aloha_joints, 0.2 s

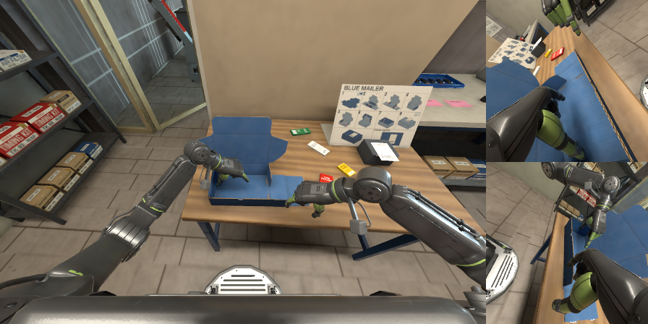R joints 10 61 -23 132 75 -67 -21, 321 -191 115, -1 0 -100, 38 92 0, 49, tips 15 3 125, 15 91 126, 6 44 74, -9 40 66, -21 39 60. L joints 33 18 -36 97 55 -81 -42, 461 37 67, 10 2 -99, -14 99 1, 72, tips 15 12 123, 15 -105 124, 6 -44 74, -10 -40 66, -21 -39 60. Torso joints 459. Base. Head 0 50. Camera 100 -2 624, 64 0 -77, 0 -100 0
[0.569, 0.320, -0.627, 1.693, 0.958, -1.408, -0.730, 0.75, 0.015, 0.012, 0.123, 0.015, -0.105, 0.124, 0.006, -0.044, 0.074, -0.010, -0.040, 0.066, -0.021, -0.039, 0.060, 0.177, 1.071, -0.395, 2.309, 1.304, -1.162, -0.369, 0.51, 0.015, 0.003, 0.125, 0.015, 0.091, 0.126, 0.006, 0.044, 0.074, -0.009, 0.040, 0.066, -0.021, 0.039, 0.060, 0.459, 0.000, 0.000, 0.000, 0.000, 0.872]

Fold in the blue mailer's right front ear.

[0.525, 0.309, -0.650, 1.630, 0.933, -1.322, -0.788, 0.75, 0.015, 0.012, 0.123, 0.016, -0.106, 0.124, 0.006, -0.044, 0.074, -0.010, -0.041, 0.066, -0.021, -0.039, 0.059, 0.177, 1.072, -0.394, 2.309, 1.304, -1.161, -0.370, 0.51, 0.015, 0.003, 0.125, 0.015, 0.091, 0.126, 0.006, 0.044, 0.074, -0.010, 0.040, 0.066, -0.021, 0.039, 0.059, 0.459, 0.000, 0.000, 0.000, 0.000, 0.872]
